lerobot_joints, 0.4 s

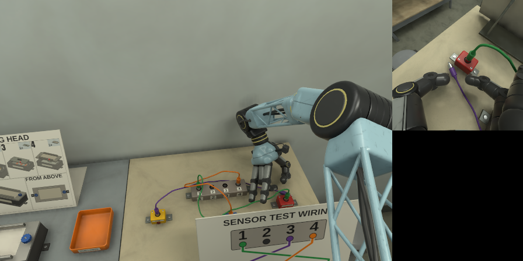R joints 16 72 27 70 137 -91 72, 708 -110 891, -61 -35 -71, -61 78 14, 30, tips 0 -28 158, 30 125 157, 0 25 160, -30 122 159. Torso joints 618. Base. Camera 169 183 1719, 72 1 -69, -3 -100 -4
{"j1.pos": 15.9, "j2.pos": 71.6, "j3.pos": 27.1, "j4.pos": 70.3, "j5.pos": 136.7, "j6.pos": -90.9, "j7.pos": 71.7, "grip.pos": 19, "thumb_x.pos": 0.0, "thumb_y.pos": -27.6, "thumb_z.pos": 157.8, "index_x.pos": 30.3, "index_y.pos": 125.0, "index_z.pos": 156.8, "middle_x.pos": 0.0, "middle_y.pos": 25.3, "middle_z.pos": 159.8, "ring_x.pos": -30.3, "ring_y.pos": 122.4, "ring_z.pos": 159.1, "t1.pos": 618.5, "forward.pos": 0.0, "left.pos": 0.0, "turn_left.pos": 0.0}

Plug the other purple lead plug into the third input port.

{"j1.pos": 15.7, "j2.pos": 74.2, "j3.pos": 26.5, "j4.pos": 68.5, "j5.pos": 135.9, "j6.pos": -89.9, "j7.pos": 71.3, "grip.pos": 20, "thumb_x.pos": 0.0, "thumb_y.pos": -27.4, "thumb_z.pos": 157.8, "index_x.pos": 30.3, "index_y.pos": 124.7, "index_z.pos": 156.5, "middle_x.pos": 0.0, "middle_y.pos": 25.5, "middle_z.pos": 159.7, "ring_x.pos": -30.3, "ring_y.pos": 125.0, "ring_z.pos": 156.6, "t1.pos": 618.5, "forward.pos": 0.0, "left.pos": 0.0, "turn_left.pos": 0.0}
